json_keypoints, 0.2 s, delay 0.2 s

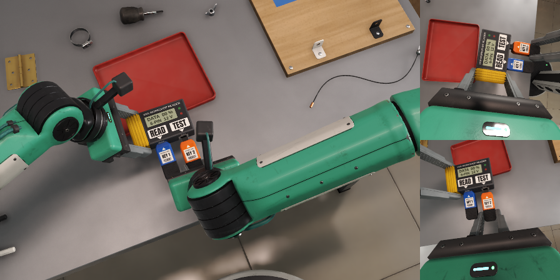R 358 257 909, 43 28 -86, 53 -85 0, 27. L 399 376 905, 27 -42 -87, -84 -54 0, 65. Camera 128 186 1740, 32 7 -94, 22 -98 1
{"right": {"points": [305.5, 223.5, 1011.7, 345.0, 276.5, 908.8, 370.1, 236.7, 908.7]}, "left": {"points": [367.2, 426.0, 1009.0, 363.7, 352.9, 904.9, 435.2, 398.4, 905.0]}}

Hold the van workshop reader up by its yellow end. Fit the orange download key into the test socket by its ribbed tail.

{"right": {"points": [306.7, 225.2, 1011.3, 353.5, 266.8, 908.4, 364.2, 249.8, 908.4]}, "left": {"points": [366.9, 426.2, 1009.4, 367.7, 355.7, 905.4, 430.8, 395.8, 905.6]}}
